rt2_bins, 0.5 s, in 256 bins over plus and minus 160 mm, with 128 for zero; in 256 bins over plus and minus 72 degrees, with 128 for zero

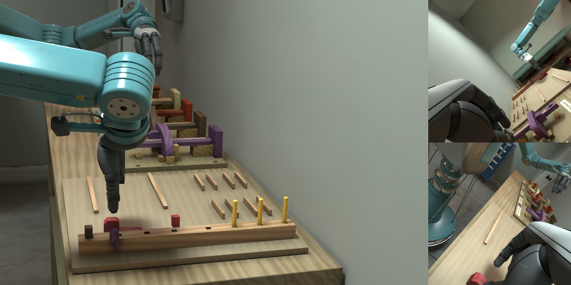R 349 -515 71, 0 2 -100, 12 99 2, 15, tips 15 26 125, 15 68 125, 6 43 74. L 519 29 164, 4 -53 -85, -6 85 -53, 5, tips 16 -37 125, 21 -56 125, 4 -57 125. Base. Camera 220 -1396 424, 30 91 -28, 95 -30 4

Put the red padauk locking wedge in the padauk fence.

0 128 127 127 128 128 128 217 128 128 128 128 128 128 128 128 128 128 128 128 128 128 128 240 128 128 128 128 128 128 128 128 128 128 128 128
